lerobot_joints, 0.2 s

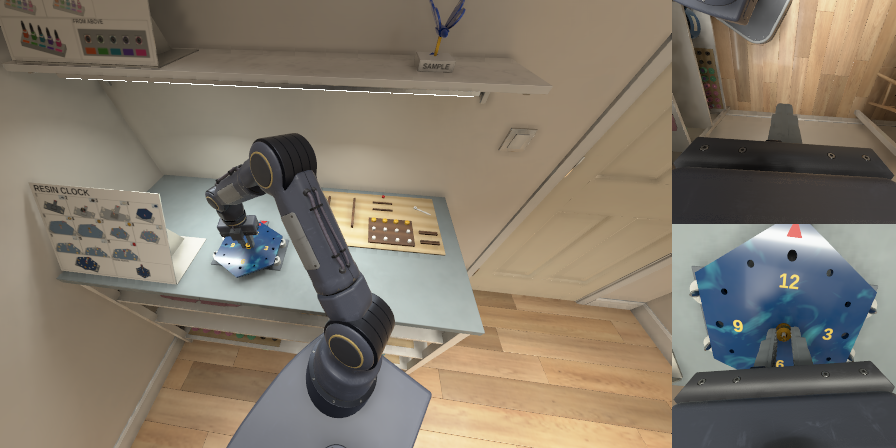R joints -2 42 -9 84 -17 54 -126, 539 -255 55, 0 0 -100, -75 -66 0, 18. L joints 61 -33 12 120 -6 76 -21, 171 380 251, 1 0 -100, -48 88 0, 0. Torso joints 535. Base. Head -54 49. Camera 18 -63 686, 39 -53 -75, -81 -59 0
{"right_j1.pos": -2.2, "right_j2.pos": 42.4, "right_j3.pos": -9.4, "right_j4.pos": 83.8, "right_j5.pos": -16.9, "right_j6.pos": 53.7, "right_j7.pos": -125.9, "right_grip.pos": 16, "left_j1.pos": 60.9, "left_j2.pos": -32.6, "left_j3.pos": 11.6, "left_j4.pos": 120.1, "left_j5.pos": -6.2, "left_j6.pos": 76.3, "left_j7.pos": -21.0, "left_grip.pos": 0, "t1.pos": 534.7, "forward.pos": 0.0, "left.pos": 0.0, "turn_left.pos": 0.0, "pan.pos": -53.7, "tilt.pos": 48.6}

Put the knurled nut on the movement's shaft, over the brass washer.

{"right_j1.pos": -3.3, "right_j2.pos": 42.7, "right_j3.pos": -11.4, "right_j4.pos": 83.7, "right_j5.pos": -15.3, "right_j6.pos": 53.4, "right_j7.pos": -118.3, "right_grip.pos": 0, "left_j1.pos": 60.9, "left_j2.pos": -32.6, "left_j3.pos": 11.7, "left_j4.pos": 120.1, "left_j5.pos": -6.2, "left_j6.pos": 76.3, "left_j7.pos": -20.9, "left_grip.pos": 0, "t1.pos": 534.5, "forward.pos": 0.0, "left.pos": 0.0, "turn_left.pos": 0.0, "pan.pos": -53.6, "tilt.pos": 48.6}
